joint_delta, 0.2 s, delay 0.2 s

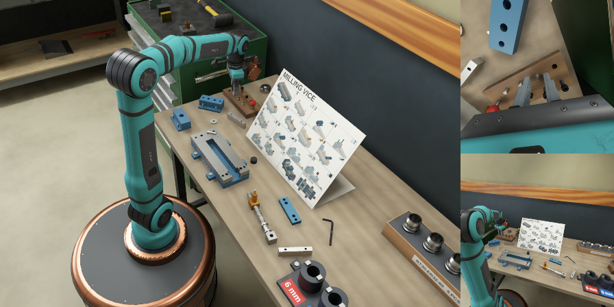R joints -25 -1 110 0 71 41, 578 246 870, 0 0 -100, 27 96 0, 26. Camera -142 -941 1842, 36 62 -70, 87 -50 1

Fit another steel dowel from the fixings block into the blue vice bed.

R501506516500478499500
